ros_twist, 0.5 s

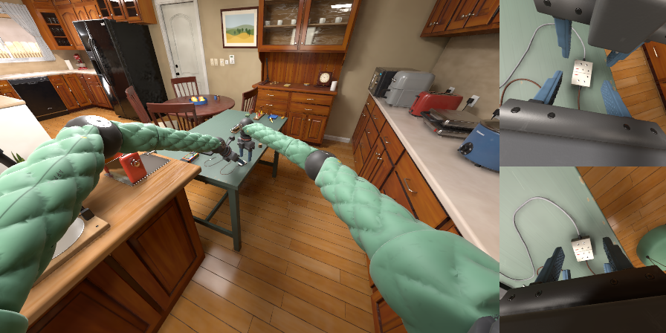R 1050 -150 847, -3 5 -100, -84 -55 0, 66. L 1025 -104 845, 35 -56 -75, -85 -52 0, 66. Camera 157 -17 1422, 80 -14 -58, -18 -98 0

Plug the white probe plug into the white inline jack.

right_twist: {linear: {x: -0.011, y: -0.049, z: 0.126}, angular: {x: 0.00, y: 0.00, z: 0.00}}
right_gripper: {position: 0.066}
left_twist: {linear: {x: -0.017, y: 0.023, z: 0.129}, angular: {x: 0.00, y: 0.00, z: 0.00}}
left_gripper: {position: 0.066}
